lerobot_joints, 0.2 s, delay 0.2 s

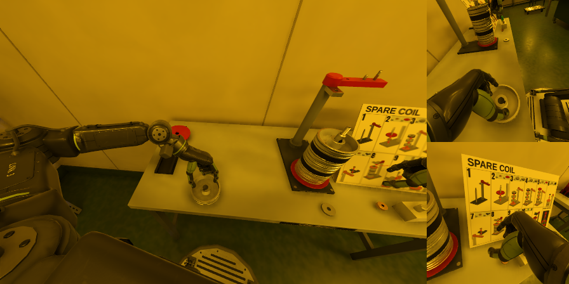R joints 64 92 -66 114 64 -46 68, 476 -422 135, 27 31 -91, 88 -47 10, 29, tips 15 16 124, 15 77 126, 6 43 74, -10 41 66, -22 40 59. L joints 75 67 -86 124 107 -49 -4, 325 127 68, -37 -23 -90, -53 85 0, 40, tips 16 -9 124, 15 -85 126, 7 -44 74, -10 -41 66, -21 -39 60. Torso joints 284. Base. Head 17 45. Camera 98 24 514, 67 21 -71, 30 -95 0
{"right_j1.pos": 64.0, "right_j2.pos": 92.4, "right_j3.pos": -65.6, "right_j4.pos": 114.5, "right_j5.pos": 64.1, "right_j6.pos": -46.0, "right_j7.pos": 68.5, "right_grip.pos": 30, "right_thumb_x.pos": 15.0, "right_thumb_y.pos": 16.3, "right_thumb_z.pos": 124.5, "right_index_x.pos": 14.9, "right_index_y.pos": 77.1, "right_index_z.pos": 125.6, "right_middle_x.pos": 6.5, "right_middle_y.pos": 43.3, "right_middle_z.pos": 74.0, "right_ring_x.pos": -9.8, "right_ring_y.pos": 40.6, "right_ring_z.pos": 66.4, "right_little_x.pos": -21.8, "right_little_y.pos": 39.5, "right_little_z.pos": 59.1, "left_j1.pos": 75.4, "left_j2.pos": 66.6, "left_j3.pos": -86.4, "left_j4.pos": 123.9, "left_j5.pos": 107.5, "left_j6.pos": -49.0, "left_j7.pos": -3.7, "left_grip.pos": 42, "left_thumb_x.pos": 15.5, "left_thumb_y.pos": -9.3, "left_thumb_z.pos": 124.3, "left_index_x.pos": 14.9, "left_index_y.pos": -84.8, "left_index_z.pos": 125.5, "left_middle_x.pos": 6.6, "left_middle_y.pos": -43.6, "left_middle_z.pos": 74.4, "left_ring_x.pos": -10.0, "left_ring_y.pos": -40.7, "left_ring_z.pos": 65.6, "left_little_x.pos": -21.5, "left_little_y.pos": -38.7, "left_little_z.pos": 59.6, "t1.pos": 283.6, "forward.pos": 0.0, "left.pos": 0.0, "turn_left.pos": 0.0, "pan.pos": 17.3, "tilt.pos": 45.4}

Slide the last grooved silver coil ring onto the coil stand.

{"right_j1.pos": 64.0, "right_j2.pos": 92.4, "right_j3.pos": -65.6, "right_j4.pos": 114.5, "right_j5.pos": 64.1, "right_j6.pos": -46.0, "right_j7.pos": 68.5, "right_grip.pos": 30, "right_thumb_x.pos": 15.3, "right_thumb_y.pos": 16.2, "right_thumb_z.pos": 124.4, "right_index_x.pos": 14.9, "right_index_y.pos": 77.0, "right_index_z.pos": 125.6, "right_middle_x.pos": 6.5, "right_middle_y.pos": 43.4, "right_middle_z.pos": 73.2, "right_ring_x.pos": -9.8, "right_ring_y.pos": 40.6, "right_ring_z.pos": 66.6, "right_little_x.pos": -21.6, "right_little_y.pos": 39.5, "right_little_z.pos": 59.2, "left_j1.pos": 74.9, "left_j2.pos": 66.3, "left_j3.pos": -86.6, "left_j4.pos": 123.6, "left_j5.pos": 107.1, "left_j6.pos": -48.7, "left_j7.pos": -3.9, "left_grip.pos": 41, "left_thumb_x.pos": 15.5, "left_thumb_y.pos": -8.7, "left_thumb_z.pos": 124.2, "left_index_x.pos": 14.9, "left_index_y.pos": -85.2, "left_index_z.pos": 125.4, "left_middle_x.pos": 6.6, "left_middle_y.pos": -43.7, "left_middle_z.pos": 73.6, "left_ring_x.pos": -10.0, "left_ring_y.pos": -40.7, "left_ring_z.pos": 65.7, "left_little_x.pos": -21.2, "left_little_y.pos": -38.6, "left_little_z.pos": 59.6, "t1.pos": 283.7, "forward.pos": 0.1, "left.pos": -0.1, "turn_left.pos": 0.0, "pan.pos": 17.3, "tilt.pos": 45.4}
